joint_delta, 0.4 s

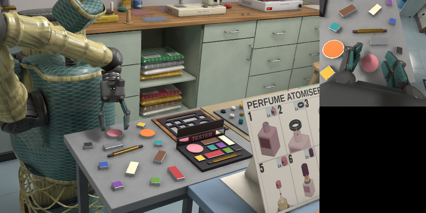R joints 142 17 90 142 109 93 140, 371 24 45, 59 -22 -78, -35 -94 -1, 63. Torso joints 267. Camera 1392 -482 641, -76 50 -42, 54 84 5

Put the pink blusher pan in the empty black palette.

R496497494507490493506495
